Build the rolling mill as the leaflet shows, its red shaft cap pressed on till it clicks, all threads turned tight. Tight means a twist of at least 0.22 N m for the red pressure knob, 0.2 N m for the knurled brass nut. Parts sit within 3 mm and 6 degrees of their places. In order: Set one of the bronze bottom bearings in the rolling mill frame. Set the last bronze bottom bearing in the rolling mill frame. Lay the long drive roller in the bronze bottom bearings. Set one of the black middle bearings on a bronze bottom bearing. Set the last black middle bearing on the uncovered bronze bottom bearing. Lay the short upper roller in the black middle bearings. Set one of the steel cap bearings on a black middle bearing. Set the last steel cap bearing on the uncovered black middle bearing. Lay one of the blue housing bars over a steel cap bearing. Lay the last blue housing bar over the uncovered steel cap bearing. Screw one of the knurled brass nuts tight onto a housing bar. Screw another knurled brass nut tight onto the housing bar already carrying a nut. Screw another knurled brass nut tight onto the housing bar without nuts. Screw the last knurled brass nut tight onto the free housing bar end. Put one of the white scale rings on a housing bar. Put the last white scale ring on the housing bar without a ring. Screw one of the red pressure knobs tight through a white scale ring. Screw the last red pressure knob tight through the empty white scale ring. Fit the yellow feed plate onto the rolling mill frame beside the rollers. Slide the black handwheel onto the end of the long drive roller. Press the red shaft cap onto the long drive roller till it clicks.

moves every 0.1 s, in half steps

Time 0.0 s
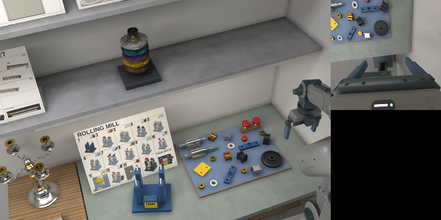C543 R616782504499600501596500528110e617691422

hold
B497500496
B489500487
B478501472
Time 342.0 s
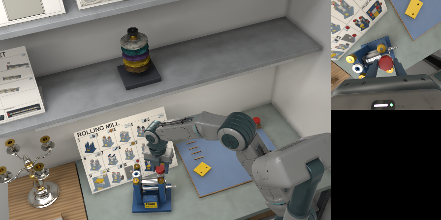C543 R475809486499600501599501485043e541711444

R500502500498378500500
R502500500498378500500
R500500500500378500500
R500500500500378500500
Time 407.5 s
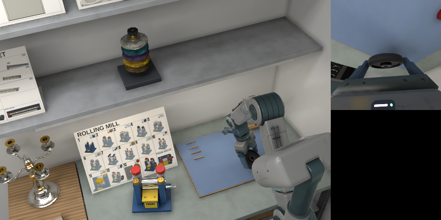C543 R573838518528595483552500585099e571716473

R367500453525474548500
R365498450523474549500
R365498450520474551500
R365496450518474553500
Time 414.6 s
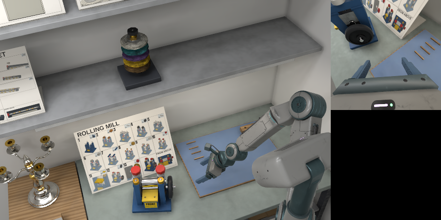C543 R518835504441578520532500595081e606721479

R597504607491560482500
R598504610491560482491
R599504606489560482500
R599504606487560483490
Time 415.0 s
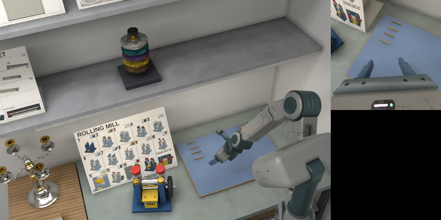C543 R538836526462586535567500574062e598713472

R599504604485560485500
R598504601484560487491
R596502601484560489500
R596502599482560490492
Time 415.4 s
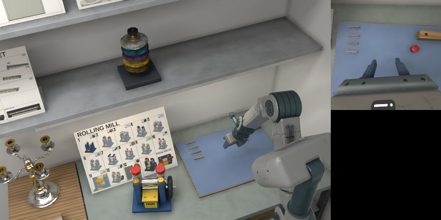C543 R558837546483592536591501541045e583713472

R595502597482556490500e420542531
R586504589483552493496e435552540
R567504571487544495500
R551506551490532498500
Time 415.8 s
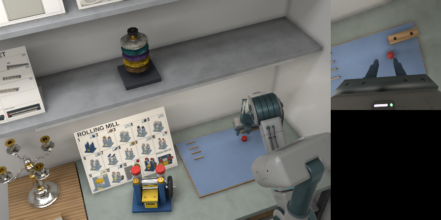C543 R574837562497596528600501508042e571722479

R529514528494518499500
R514520513
R501518504500502498500
R500508502
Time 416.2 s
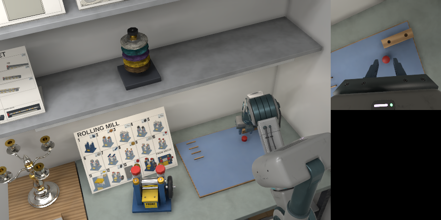C543 R576841565499596527600500503042e570726483

R500504500500502500500
hold
hold
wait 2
R500512500
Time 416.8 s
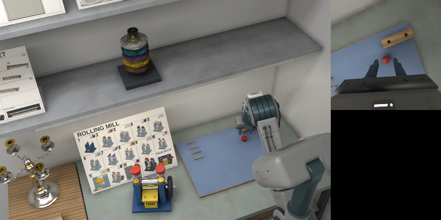C543 R576841565499596526600500502042e570727483

R500524500500498500500
R500542500
R500548500
R502544500
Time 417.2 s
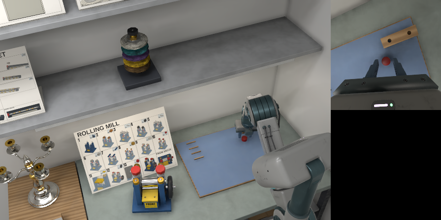C543 R576848565499596526600500503042e570731486

R502530500
R500516500
R498508500
hold
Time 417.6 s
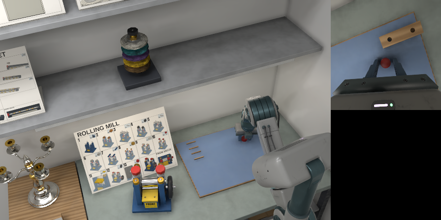C543 R576853565499596526600500503042e571733488

R500500500
hold
hold
R500500500500500500460
R500500500500500500460
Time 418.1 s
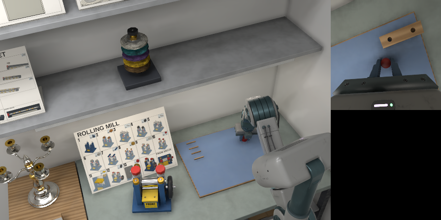C543 R576853565499596526600500503027e571733488

R500500500500500500473
hold
R500492500
R500476500
R497452495498502500500
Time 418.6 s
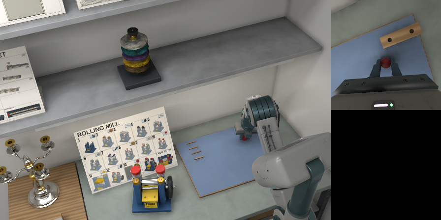C543 R576851565499596526600500503027e570732487

R489432485492508500500
R474434468484516501500
R457454451473526501500
R439480430464536505500
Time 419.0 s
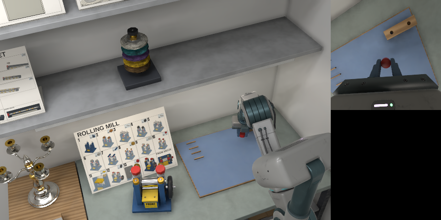C543 R570838557501599514599501489027e565726481

R420496412453546509500
R406502399448552514500
R399504394447556518500
R397502396448556524500
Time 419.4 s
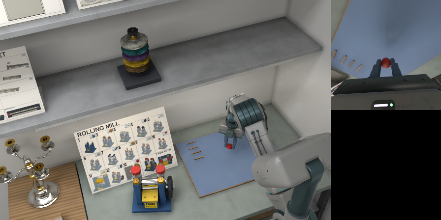C543 R551839538489598481589501454027e557727479

R394500397451556531500e498504502
R394500399454556536500
R391498403457556540500
R391494405461556543500
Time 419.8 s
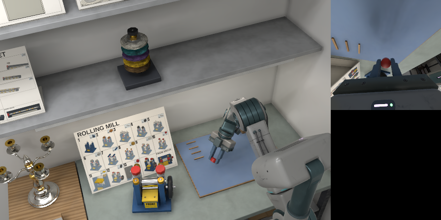C543 R530838518456582463565501424027e558727479

R390494408466556546500
R390494410472558549500
R391492413475558552500e525500509
R398490418481556553500e515512517
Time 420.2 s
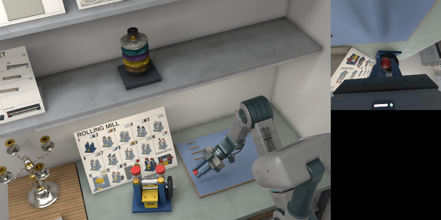C543 R511837502424558472536501407027e563725479

R405492424488552551500e503528525
R421496437493546544500e494538529
R442498452495536534500e484542527
R463506470498524522500
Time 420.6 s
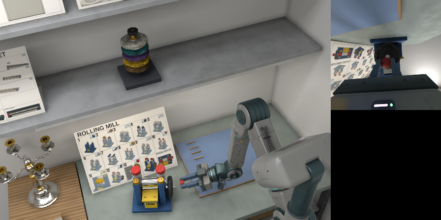C543 R494836488404529498503500400027e562731484

R483516484500512512500
R493520494
R498512498
R500504500
